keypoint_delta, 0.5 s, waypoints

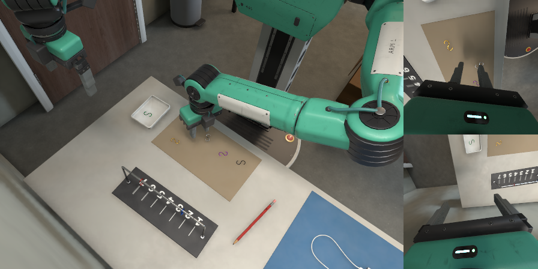R -259 494 443, 0 100 0, 83 0 -56, 110. L 31 745 475, -1 100 0, 84 1 54, 35. Camera 798, 4 85 53, 100 -5 0

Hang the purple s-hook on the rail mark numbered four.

R500499500500500500500501500 L567502455508501480493501518
